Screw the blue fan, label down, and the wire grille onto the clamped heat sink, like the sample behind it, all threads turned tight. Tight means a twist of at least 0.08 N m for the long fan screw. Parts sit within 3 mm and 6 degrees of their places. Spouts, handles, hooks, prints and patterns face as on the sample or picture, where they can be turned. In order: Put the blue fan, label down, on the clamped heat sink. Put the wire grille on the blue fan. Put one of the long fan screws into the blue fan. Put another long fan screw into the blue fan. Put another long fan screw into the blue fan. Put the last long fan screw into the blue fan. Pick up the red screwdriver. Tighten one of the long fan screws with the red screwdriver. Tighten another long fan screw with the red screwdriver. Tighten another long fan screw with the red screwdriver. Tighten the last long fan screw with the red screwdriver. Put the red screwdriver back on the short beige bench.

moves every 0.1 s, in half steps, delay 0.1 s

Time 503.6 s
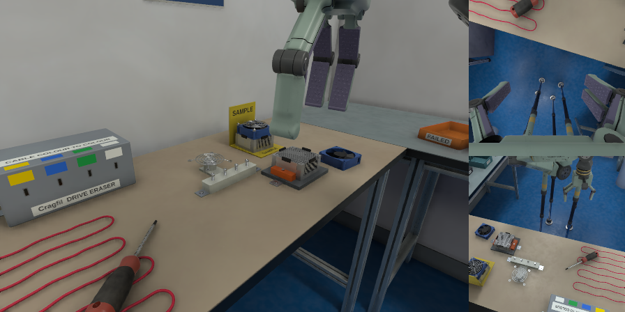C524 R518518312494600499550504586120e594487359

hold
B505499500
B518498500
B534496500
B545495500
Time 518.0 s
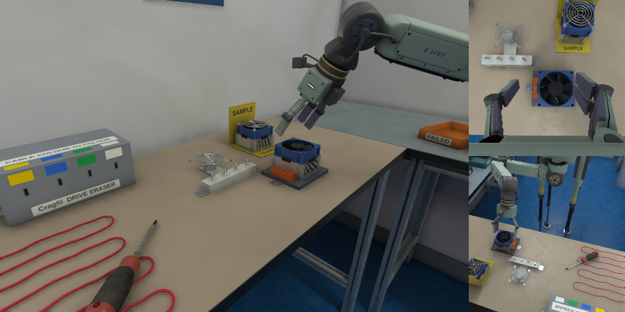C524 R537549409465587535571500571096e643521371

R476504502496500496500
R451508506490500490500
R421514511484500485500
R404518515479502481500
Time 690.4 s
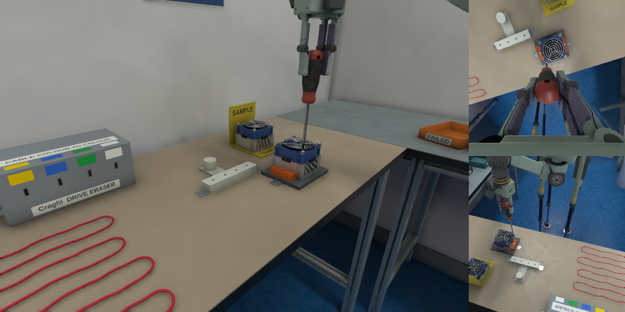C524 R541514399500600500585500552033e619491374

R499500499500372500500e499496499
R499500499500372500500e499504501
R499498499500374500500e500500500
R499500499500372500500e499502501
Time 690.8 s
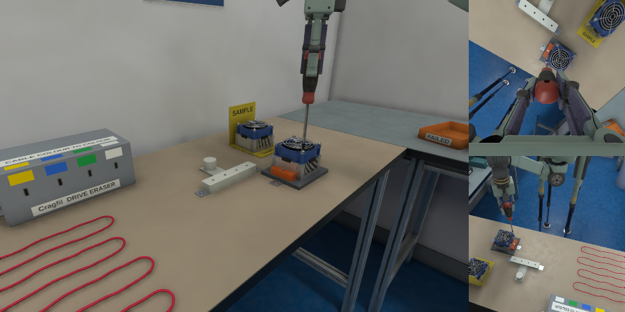C524 R541514398500600500513500599033e619491374

R500500500500372500500e500500500
R501500499500372500500e501500499
R501498499500374500500e501498499
R501500499500374500500e501496499
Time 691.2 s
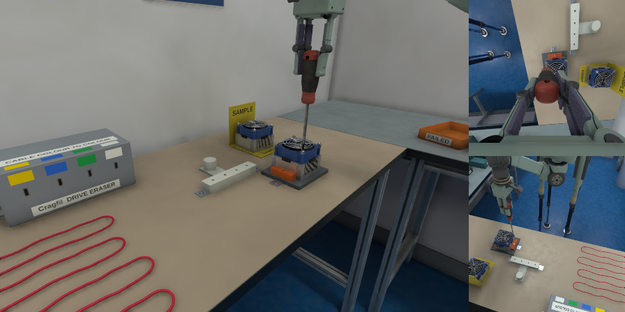C524 R541514398500600500430500572033e619492374

R500500500500374500500e501496499
R500500500500372500500e500506503
R501500499500382500500e501498499
R501506499500424500500e505494494
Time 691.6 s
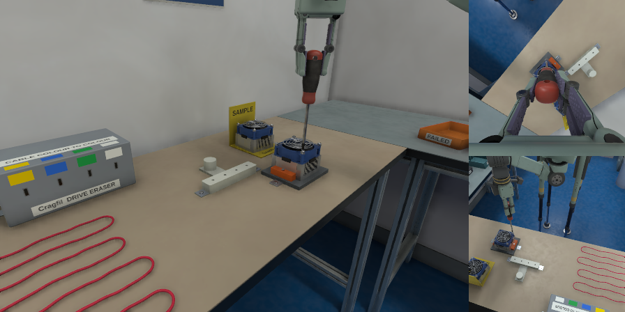C524 R541514398500600500402500481033e619492374

R500512500500480500500
R497510500500544500500
R499506501500594500500
R499506501500620500500e508470480
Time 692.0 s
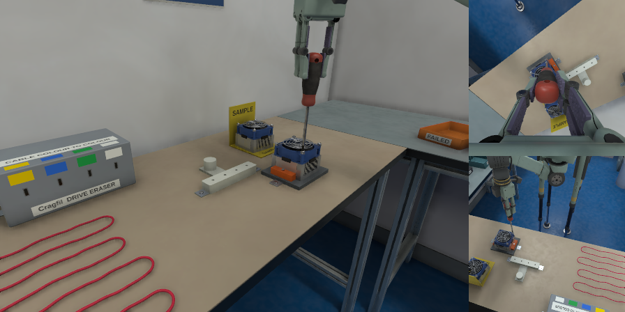C524 R541515398500600500400500491033e620490373

R501504501500626500500
R499504501499626499500e502482489
R499504501499626499500e500500500
R499504501499628499500e499498499
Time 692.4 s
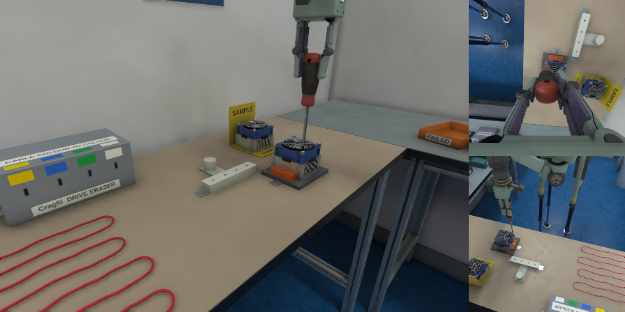C524 R541515398500600500430500571033e621484369

R501504501500626500500e501500499
R501504501500628500500e503502500
R501504501500628500500e501502501
R501504501499626501500e500504503
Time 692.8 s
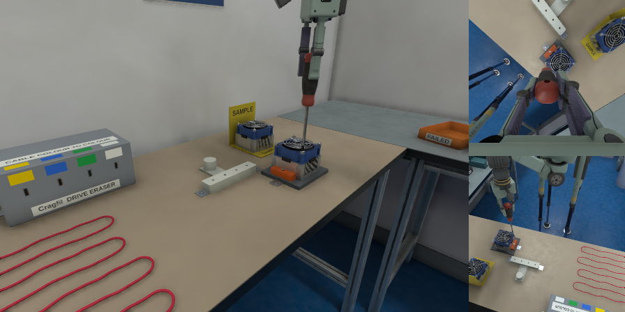C524 R541515398500600500511500599033e621484369

R501504501500626500500e501500499
R501504501500628500500e501498499
R500504500500626500500e501504501
R500504500499630501500e502506504
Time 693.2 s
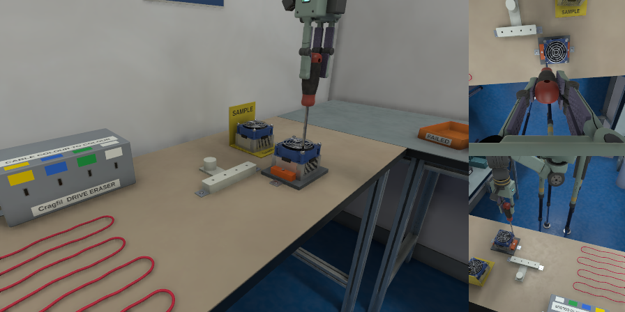C524 R541515399500600500583500555033e621483368

R500504500499630501500e501500499
R500504500499628501500e503500500
R500504500500628500500e503502500
R500504500500628500500e503500500
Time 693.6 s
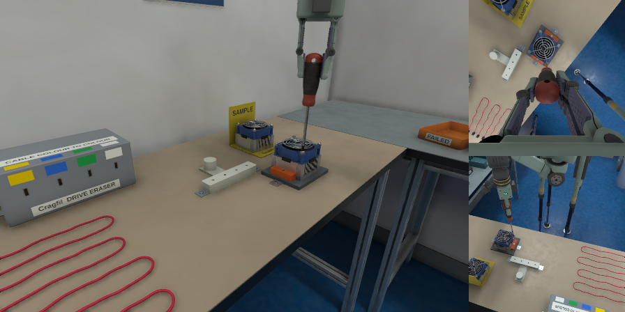C524 R542515398500600500591500458033e622483368

R500504500499624501500e503496497
R500504500499598501500e503494494
R500500500500472500500e499502501
hold
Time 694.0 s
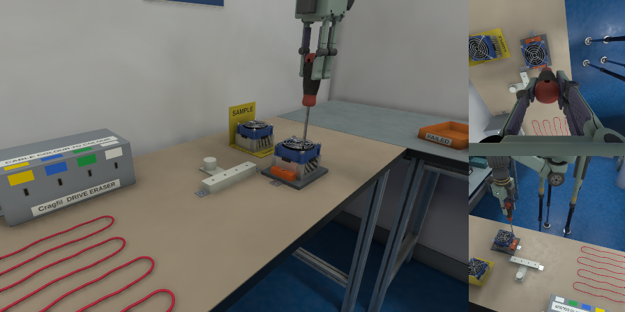C524 R542515398500600500563500423033e622483368

hold
hold
hold
R499502501500514500500
R499504501500530500500e499504504
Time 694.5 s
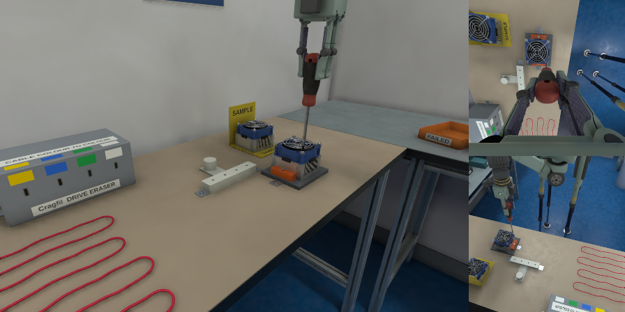C524 R542515398500600500574500432033e622483368

R500504500500540500500e499514510
R500504500500538500500
R500504500500526500500
hold
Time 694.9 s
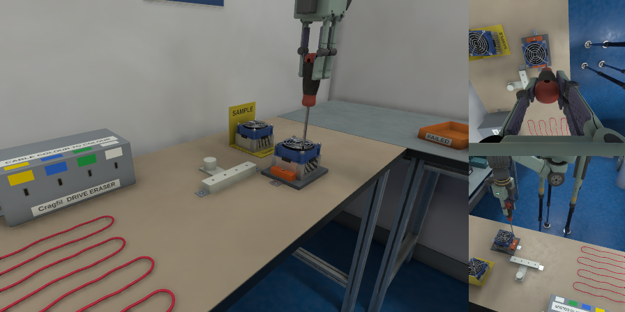C524 R541515398500600500557500418033e621484369

hold
R500504503
R500502503500504500504
R500496500
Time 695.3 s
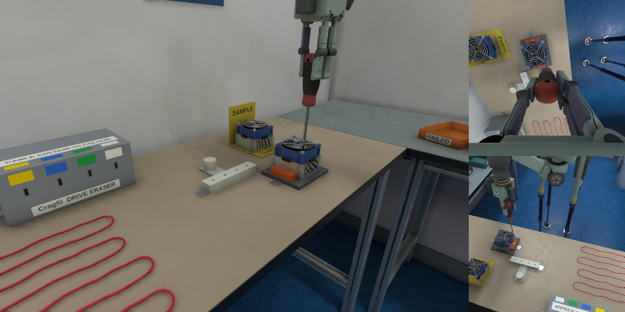C524 R541515398500600500553500415033e621483368

R497486500500502500500
R486468492500500500500
R468452481501494501500
R443460464504484501500
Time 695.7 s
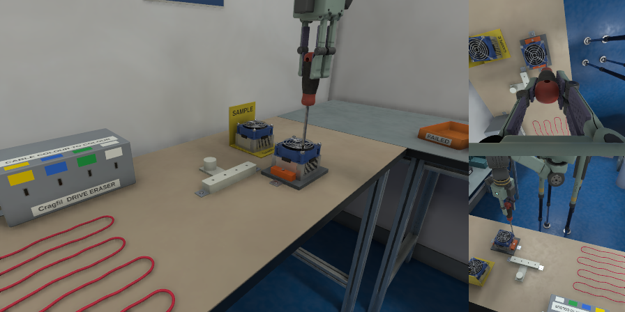C524 R540513398501600500552499415033e620482368

R423478453507474498500e441488511
R412492442508468497500e427508525
R408498434511466497500e424510523
R411504431514466497500e427496508
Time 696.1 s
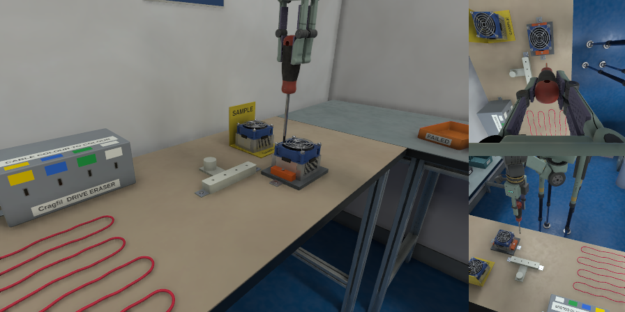C524 R526507389501600504565503424033e608480370

R412504427518466495500e426482494
R414508425518468495500e422484493
R415514427518468495500e418494495
R415524427520468494500e411502493
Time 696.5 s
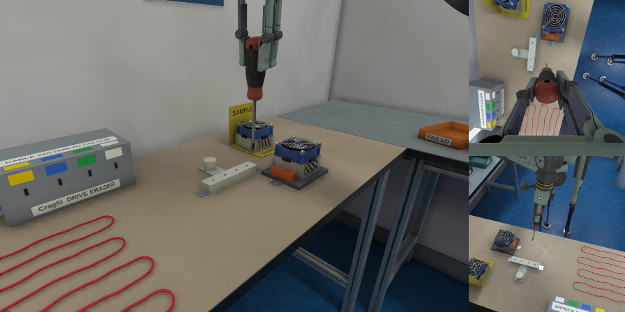C524 R508508374503599517581508442033e592478370

R418532429519470491500e409504489
R420538431517470491500e407506485
R421544435515470490500e402522488
R420548436514470491500e395536487
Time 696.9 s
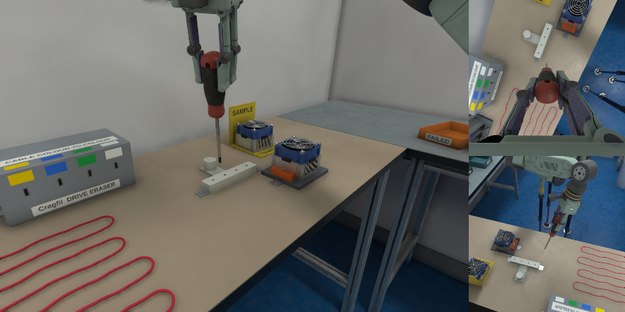C524 R491514359503595530593508463033e572478368

R417548439512470490500e399532477
R416548444508470488500
R423548450507474490500
R438556464503482494500
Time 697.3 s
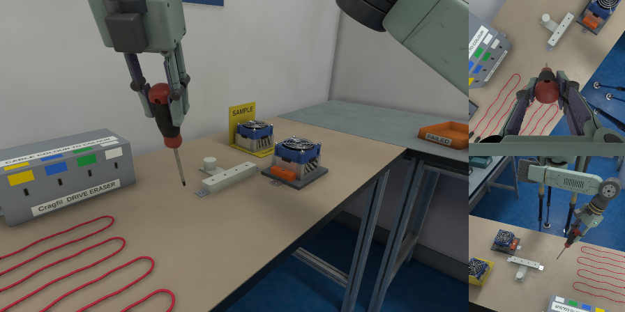C524 R472525345504592540599501487033e547485361

R452560472501488496500
R470558483
R484548485
R494540478500500503500
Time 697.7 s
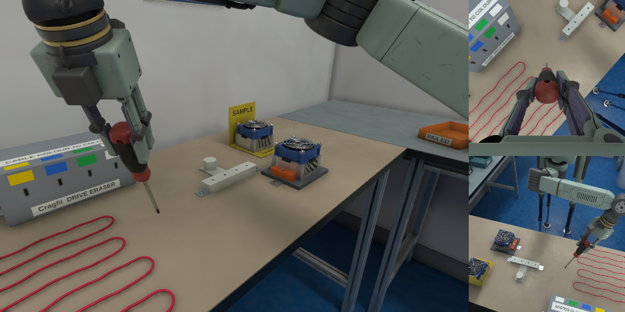C524 R463536340504591541600498494033e540489358

R496536463501500501500
R495540452503500500500
R495550446
R497558448501500499500e471516481
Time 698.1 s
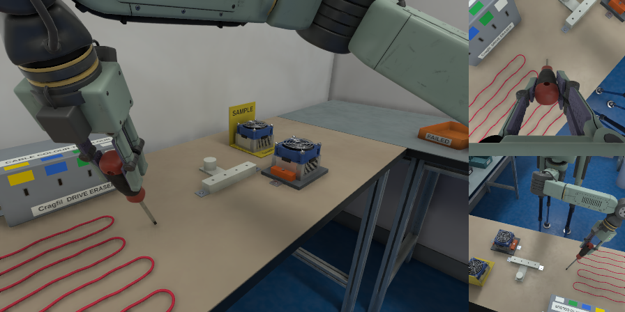C524 R462543333503590544600500494034e535492356

R497562453503500500500e472514480
R497568459503500500500
R497568462503500500500
R499570466503500500500
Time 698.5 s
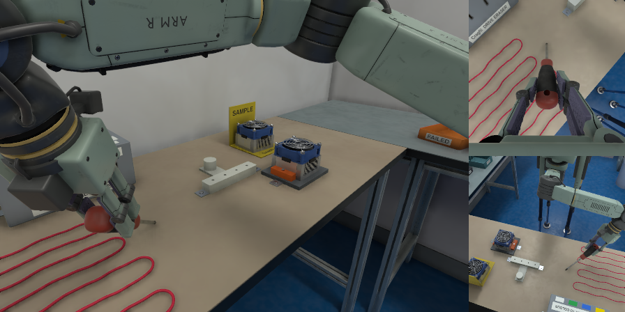C524 R461554322504588547600499494034e529495351

R499570472503500500500
R498568479
R498562485500502500500
R501546490
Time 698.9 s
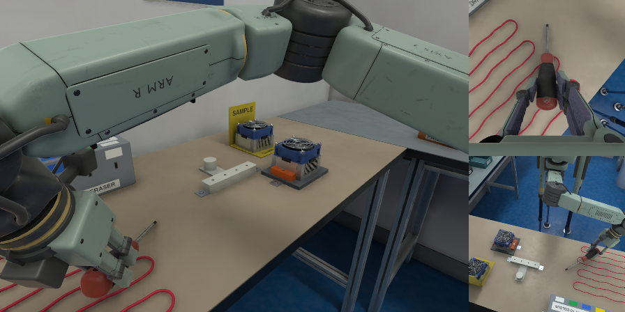C524 R461570316504586550600499494034e522502347

R501530493
R501514499
R501506499
hold
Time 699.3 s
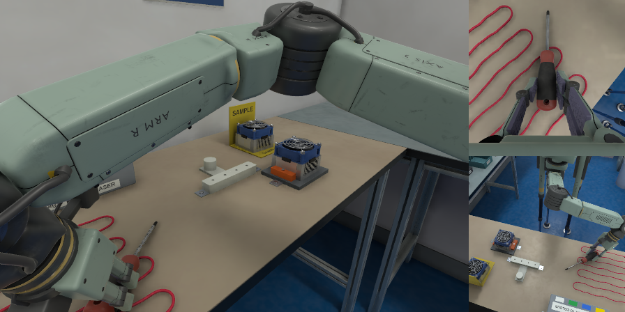C524 R461575314504586551600499494034e521504346

hold
R500500500500500500500
hold
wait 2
R500500500500500500514
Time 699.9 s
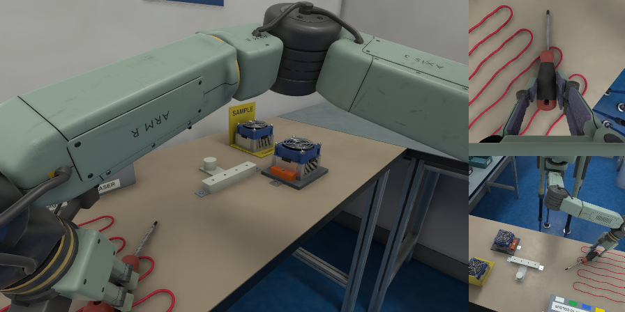C524 R461575314504586551600500494033e521504346

hold
hold
hold
hold
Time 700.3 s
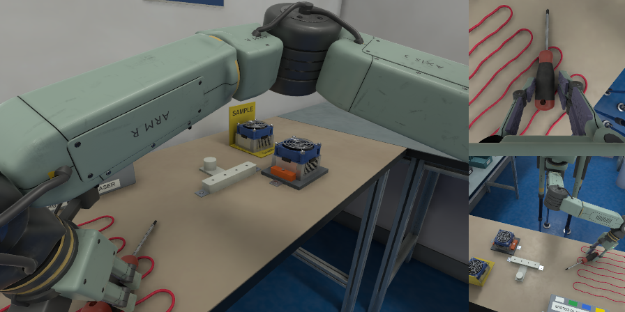C524 R461575314504586551600500494048e521504346

hold
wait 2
R500490500499500499522
R501476499
R500456500
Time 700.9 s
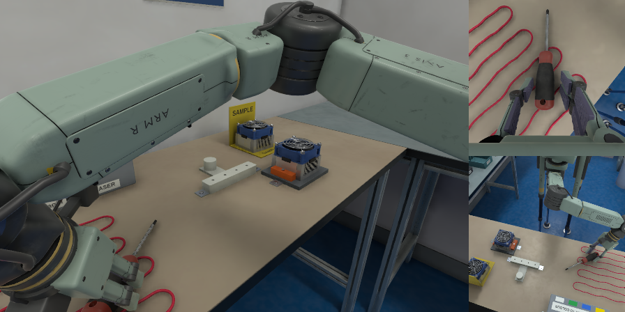C524 R461574314504586551600499494052e521504346

R500440500
R500424500499500501500
R500416500
R500426500
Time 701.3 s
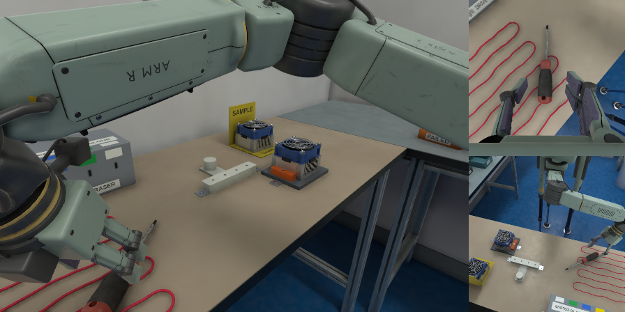C524 R461561314503587550600500494070e523498346

R500440500
R500468500
hold
hold
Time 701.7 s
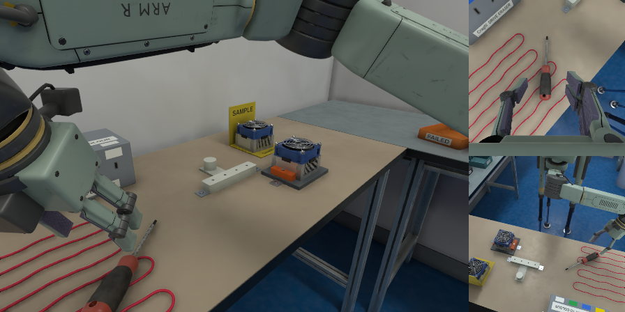C524 R461550314503587550600500494070e525492345

hold
hold
hold
hold
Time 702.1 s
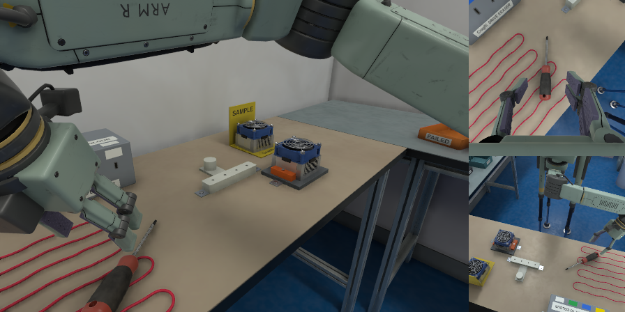C524 R461550314504587550600500494070e525492345

hold
hold
hold
hold
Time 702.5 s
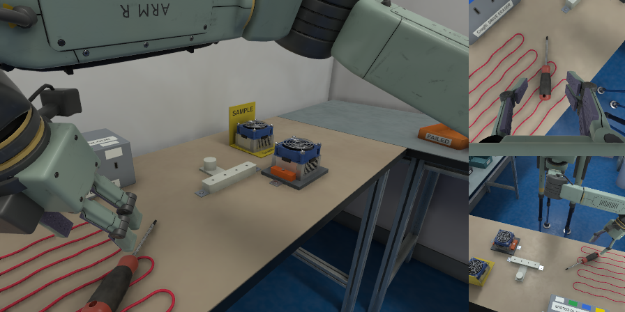C524 R461551314504587550600500494070e525492345

done
